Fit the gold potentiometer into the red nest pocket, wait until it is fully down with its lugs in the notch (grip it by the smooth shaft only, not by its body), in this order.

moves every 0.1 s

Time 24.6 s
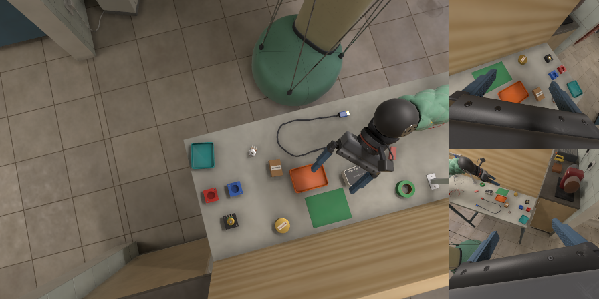C582 R450622348538561431428473436110e441666484 L568698256458565437411485544110e711692334

L450505488494482497500e411546501
L451506489494482497484e411538501
L452506490495482497500e412530502
L455507490496482497485e415522502
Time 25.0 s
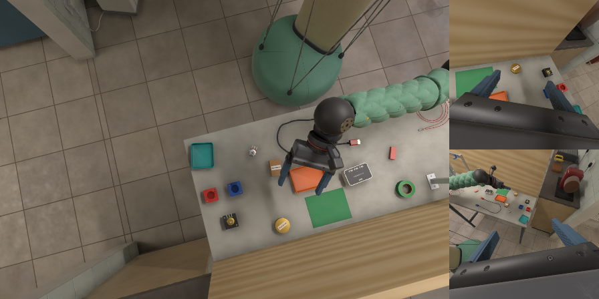C582 R450622348538561431428473436110e441666485 L547701251478561424403492521083e676708335

L457508490496481497500
L458509490497481497484
L459510491498481497500
L460511491499481498485
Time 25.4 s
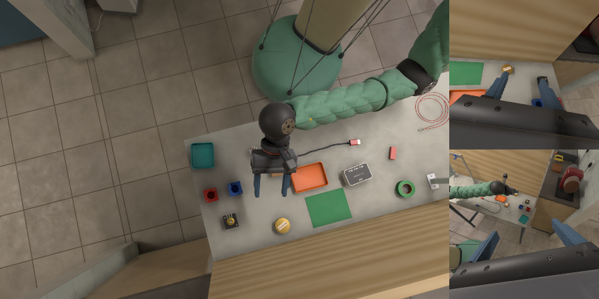C582 R450622349538561431428473436110e441666485 L529706247503558419400496494052e644712336

L458513490499480498500
L458514489499481498491
L458517488499481498500
L461520487499482499500
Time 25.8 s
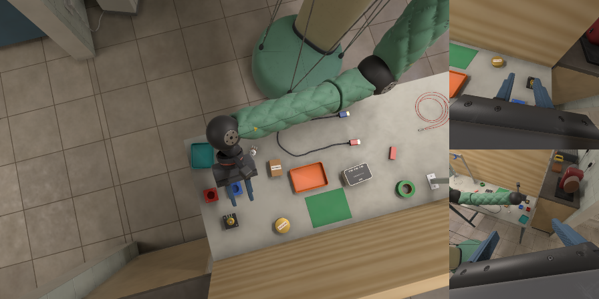C582 R450622348538561431428473436110e441666485 L511713242527557422406499467039e614708336

L466522485500484499500
L474524484500487499500
L485523484500490499500
L495520486500494500500
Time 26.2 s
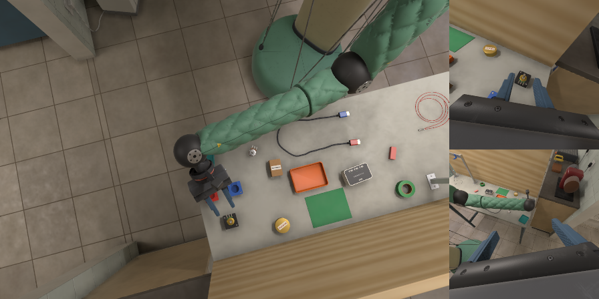C582 R450622348538561431428473436110e441666485 L501723236542555428413501450039e592699334

L501515489
L504511492
hold
hold
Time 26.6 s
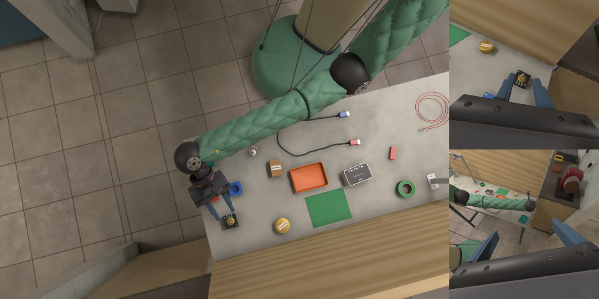C582 R450622349538561431428473436110e441666485 L501727233542556428414500449039e590698333

hold
hold
R502498500 L502499500
hold
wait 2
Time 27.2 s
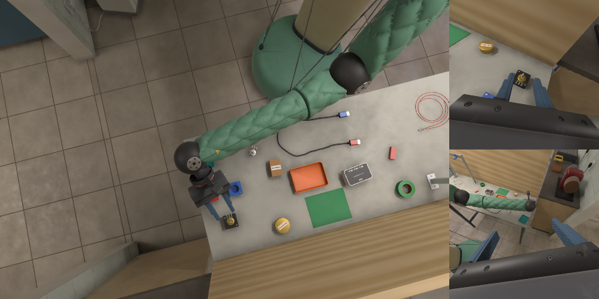C582 R450622349538561431428473436110e441666485 L501727233542556428414500450039e590698333

hold
hold
L502497500
hold
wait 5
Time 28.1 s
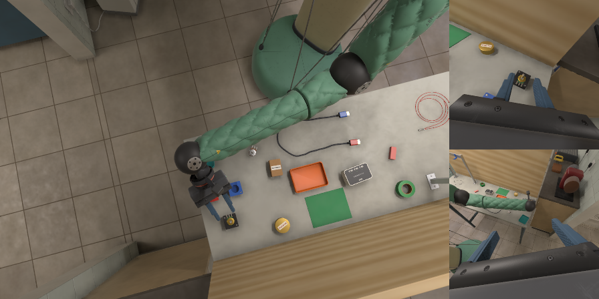C582 R450622349538561431428473436110e441666485 L501726233542556428414500450039e591698333

L504503497
L507508493500500500492
L510512488
L510513486500500501480
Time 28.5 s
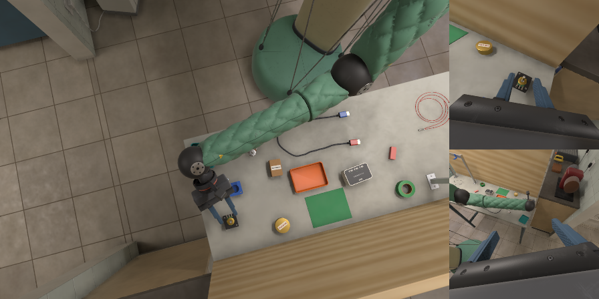C582 R450622349538561431428473436110e441666485 L503730230542556428414500450039e592698332

L509512486
L508509489
L507506492
L505503495
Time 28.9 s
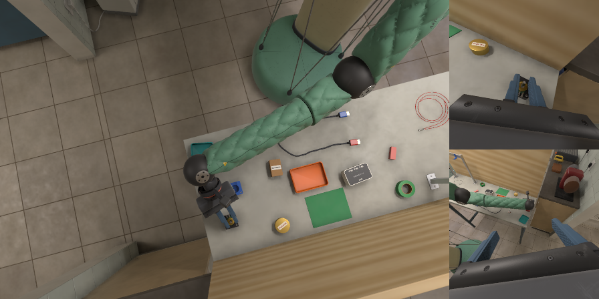C582 R450622349538561431428473436110e441666485 L506735225542556428414500450019e593697330

hold
L502499499501500500497
L501499500501500500481
hold
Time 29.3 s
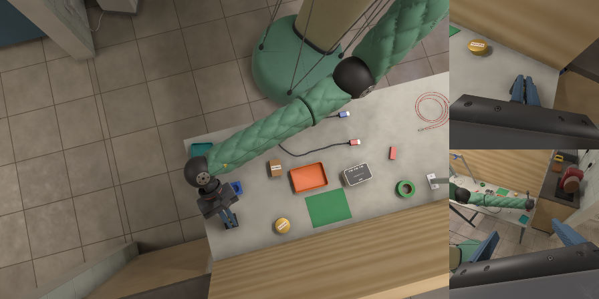C582 R450622349538561431428473436110e441666485 L506735224542557429414500450005e593697329

hold
L502498500
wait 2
L502495501
L502490501
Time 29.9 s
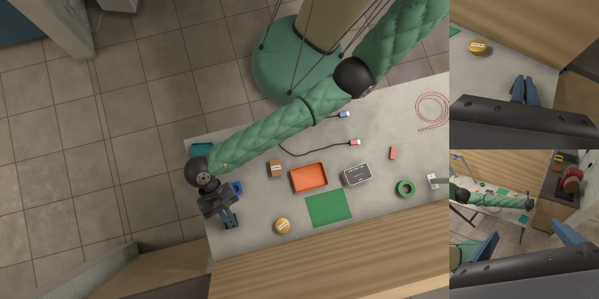C582 R450622349538561431428473436110e441666485 L506734224542557429414500450005e593697329

L501486501
L501484501500502500500
L500486503499506500500
L500490504499510500500
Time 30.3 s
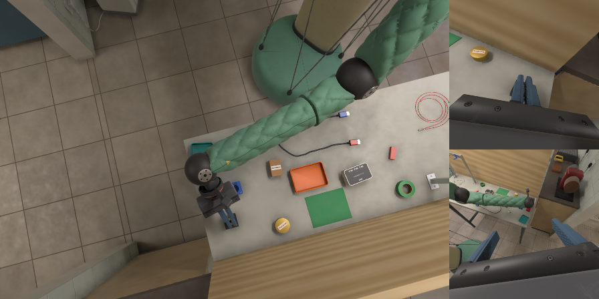C582 R450622349538561431428473436110e441666485 L506729225539556427412500453005e595698329

L499493505500514500500
L498494506500517500500
L497494508500519500500e522509503
L497496510500519501500
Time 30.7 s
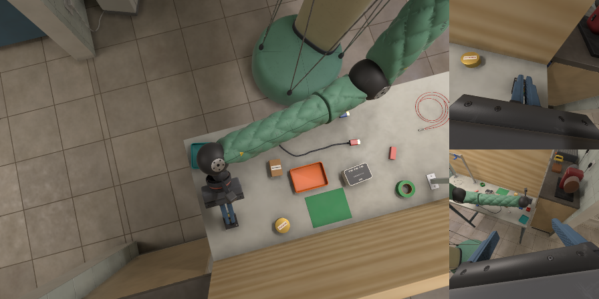C582 R450622349538561431428473436110e441666485 L504727228519556420403500478005e606703330

L497496509500519501500
L496497509500520500500
L496497510500520500500
L496498510500520500500
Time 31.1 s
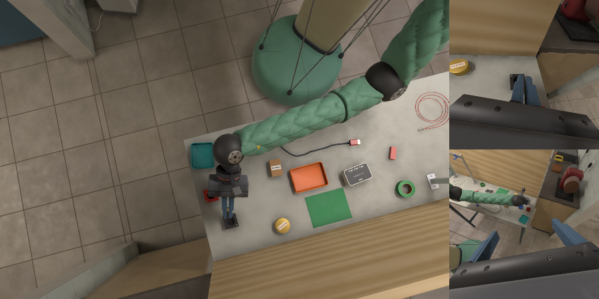C582 R450622349538561431428473436110e441666485 L502726232496556417400500505005e619706330

L496499511500520500500
L496498511500520501500
L496498511500520501500
L496499512500520500500
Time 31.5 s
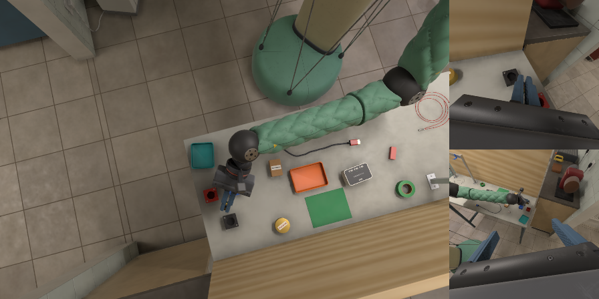C582 R450622349538561431428473436110e441666485 L500726237472556422406500534005e631706327

L495499512500520500500
L494499512501519500500
L494500513501520500500e519491483
L494499513500520501500e518489482
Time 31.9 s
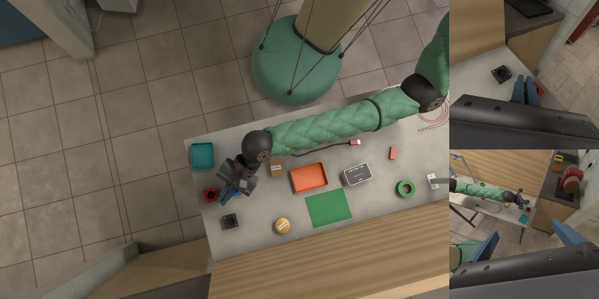C582 R450622349538561431428473436110e441666485 L497726242452557433419501558005e642704321

L494500512500520501500e517486479
L494500511500520500500e514483476
L493501511501519500500e511482475
L493502511501516500500e506481476
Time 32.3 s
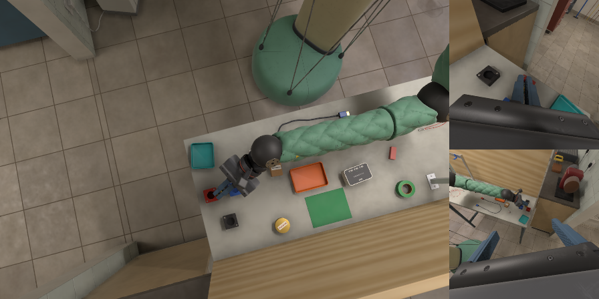C582 R450622349538561431428473436110e441666485 L494727247436556448437500578005e651698313

L493502508500513500500e502482478
L494502504500511500500e498485481
L495503501501508500500
L496502499501505501500
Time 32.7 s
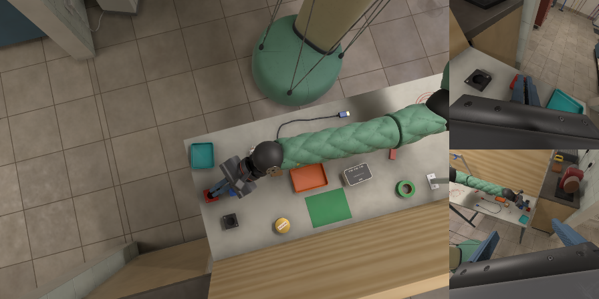C582 R450622349538561431428473436110e441666485 L491729249430557457448500586005e652692306

L498501499
hold
hold
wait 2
L500499500
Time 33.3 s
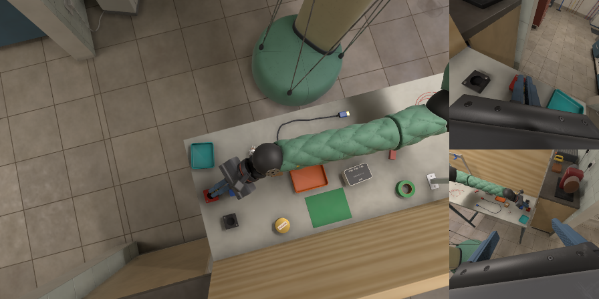C582 R450622349538561431428473436110e441666485 L490729248429556458449499586005e652692305

L499499498
L498500497
L498500496
L498500497
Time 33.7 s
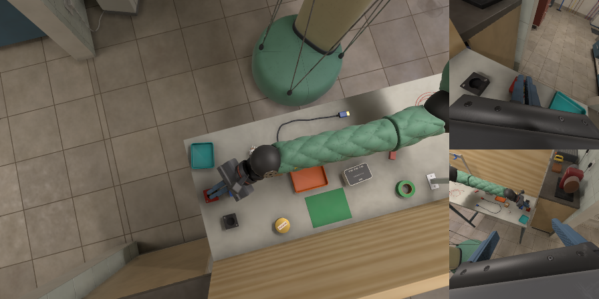C582 R450622349538561431428473436110e441666485 L489730247429556458449500586005e651691304

L498499497
L498500497
L498501497
L499502498
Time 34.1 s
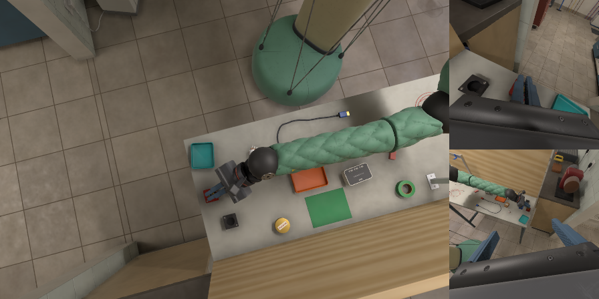C582 R450622349538561431428473436110e441666485 L487731246429556458449499586005e649691304

L501502499
L502503500
L502503500
L501503500
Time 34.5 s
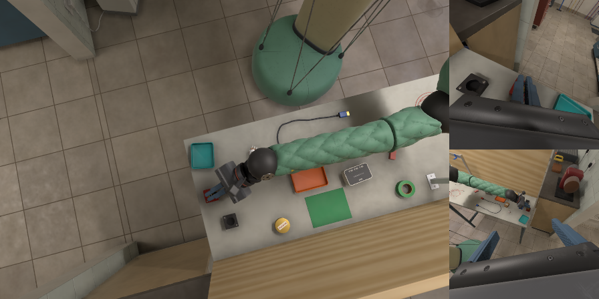C582 R450622349538561431428473436110e441666485 L488732246429556458449499586005e649691304

L501503500
L501504500
L502504500
hold
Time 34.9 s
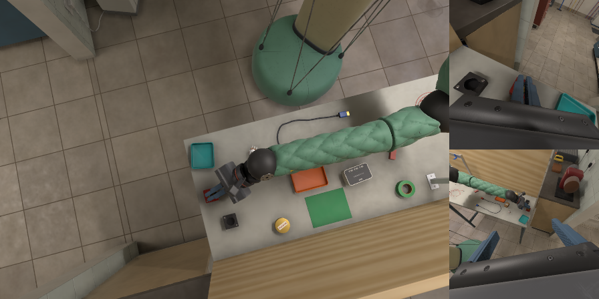C582 R450622349538561431428473436110e441666485 L487734245429556458449499586005e648692304

hold
hold
L501499501
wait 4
L502500500
L502501500
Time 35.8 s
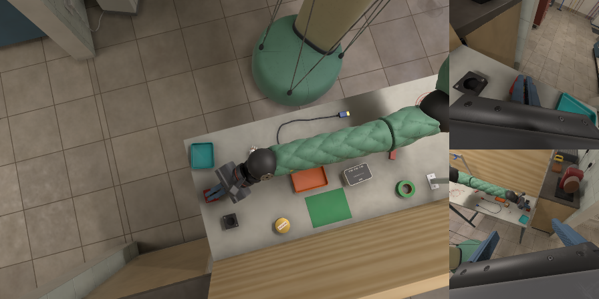C582 R450622349538561431428473436110e441666485 L488735246429556458449499586005e648692305

hold
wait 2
L501500500500500499519
hold
L501500500500500500500
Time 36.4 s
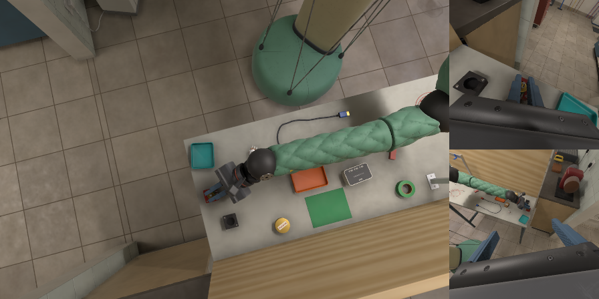C582 R450622349538561431428473436110e441666485 L488735245429557458449500586023e648692304

hold
L503495502
L507490504
L511483506500500500505e506499499
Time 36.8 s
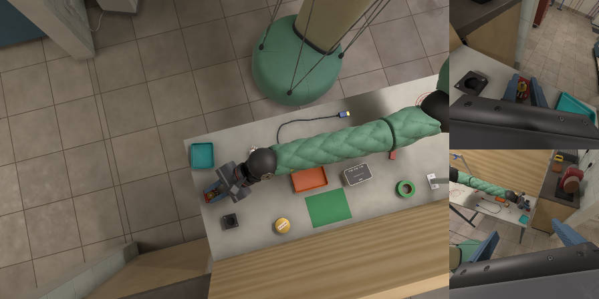C582 R450622349538561431428473436110e441666485 L488734246429556458449500586024e649691304

L516477508
L519470511500500500517
L520465512
L519465511500500500508e515492494
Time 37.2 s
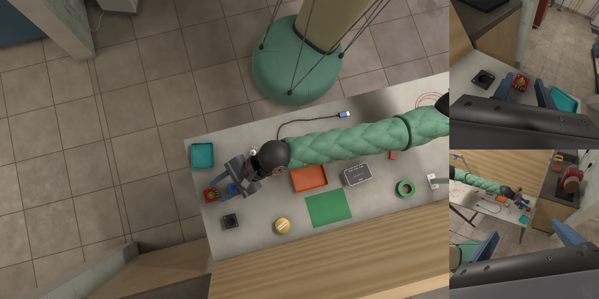C582 R450622349538561431428473436110e441666485 L494724250429557458449500586046e658689303

L515470509e511493495
L511476506e506494495
L508482504
L505489503
